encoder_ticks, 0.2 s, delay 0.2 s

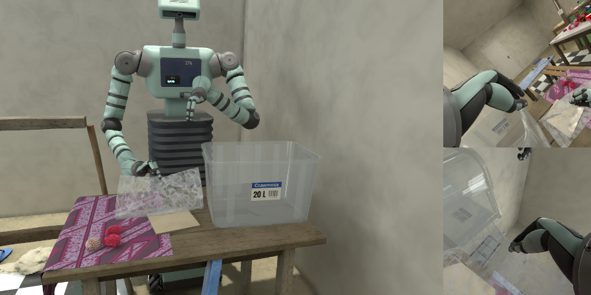R joints 4 19 -26 78 3 40 -5, 474 -137 729, 81 41 -43, 41 14 90, 0, tips 12 36 105, 14 45 106, 5 38 53. L joints 36 21 -50 134 24 -106 89, 409 -12 935, 37 -25 -90, -88 21 -42, 7, tips 13 -30 105, 18 -48 106, 4 -50 105. Torso joints 232. Camera 1529 -192 1109, -93 26 -24, 26 97 2
2097,2263,1750,2938,2082,2508,1994,0,12,36,105,14,45,106,5,38,53,2453,2282,1477,3578,2326,842,3058,7,13,-30,105,18,-48,106,4,-50,105,232

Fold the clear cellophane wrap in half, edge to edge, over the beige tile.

2102,2261,1749,2924,2075,2523,1988,0,14,51,100,17,29,100,5,38,53,2458,2282,1473,3575,2331,847,3049,0,13,-37,105,18,-42,106,4,-43,106,232
